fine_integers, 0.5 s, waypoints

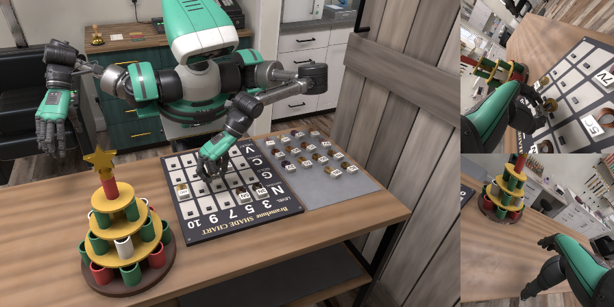R 367 -436 1023, 1 -1 -100, 92 -38 1, 96, tips 15 -12 123, 21 106 124, 4 106 125, -13 107 122, -28 104 102. L 532 -80 924, 17 0 -99, -2 100 0, 24, tips 15 -26 124, 24 -64 126, 6 -65 125, -10 -42 56, -22 -42 51. Base. Camera 1183 -271 1503, -75 28 -60, 35 94 0
36719,-43613,102347,26036,17403,49,9600,1496,-1203,12307,2111,10564,12424,395,10632,12533,-1254,10667,12163,-2815,10435,10223,53237,-7952,92414,-267,29717,-44,2407,1482,-2562,12404,2430,-6433,12563,629,-6504,12492,-1003,-4241,5589,-2204,-4224,5081,0,0,0

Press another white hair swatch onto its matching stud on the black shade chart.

36819,-43523,102410,26066,17412,30,9600,1492,-1200,12307,2112,10562,12425,393,10631,12533,-1256,10666,12164,-2816,10434,10224,52485,-11725,90614,176,29635,-68,948,1582,-3410,12222,2269,-5860,12376,605,-6159,12395,-958,-4124,5685,-2168,-4225,5068,42,-40,-1
